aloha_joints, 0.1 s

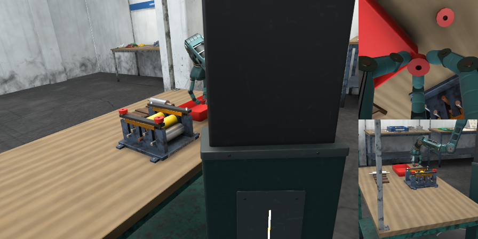R joints -24 9 99 -24 -77 -143, 467 126 97, 0 1 -100, -97 25 0, 27, tips 0 -21 152, 19 11 152, -19 11 152. Torso joints 823. Base. Camera -551 96 411, 92 13 -36, 10 -99 -9
[-0.419, 0.164, 1.736, -0.416, -1.337, -2.492, 0.18, 0.000, -0.021, 0.152, 0.019, 0.011, 0.152, -0.019, 0.011, 0.152, 0.823, 0.000, 0.000, 0.000]

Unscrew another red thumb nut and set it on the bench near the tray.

[-0.321, 0.169, 1.650, -0.468, -1.290, -2.398, 0.08, 0.000, -0.013, 0.148, 0.007, 0.004, 0.146, -0.007, 0.004, 0.146, 0.823, 0.000, 0.000, 0.000]
